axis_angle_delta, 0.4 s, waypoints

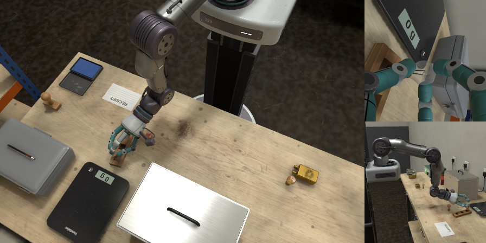R 550 -149 70, 88 -27 -38, 7 -73 68, 21, tips 0 -18 123, 14 8 123, -15 9 123. Camera 731 205 875, -40 -23 -89, -45 89 -3

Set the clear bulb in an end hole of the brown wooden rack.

position: 0.0 0.0 -1.4; rotation: -0.70 -0.20 0.68 0.4; gripper: 0.7; thumb: 0.0 0.2 -0.1; index: -0.1 -0.2 0.0; middle: 0.1 -0.1 -0.1
